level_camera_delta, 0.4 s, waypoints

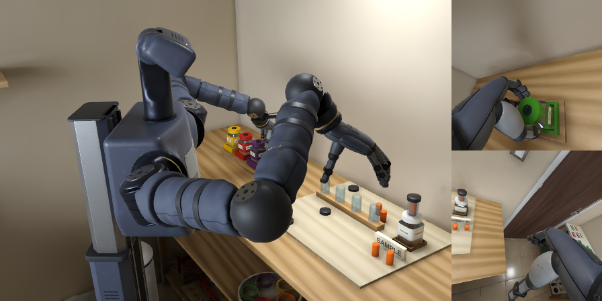R 243 468 933, 0 100 0, 100 0 -9, 96, tips 15 -12 123, 21 106 124, 4 106 125, -13 107 122, -28 104 102. L 140 739 1755, 0 100 -1, -48 0 -88, 62, tips 16 -8 125, 24 -85 125, 6 -85 125, -10 -41 66, -22 -40 59. Base. Camera 857, -2 39 92, 100 5 0

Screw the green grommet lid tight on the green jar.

R501500500 L499501501501405501501t500500500i500500500m500500500r500500500l500500500 B500500500
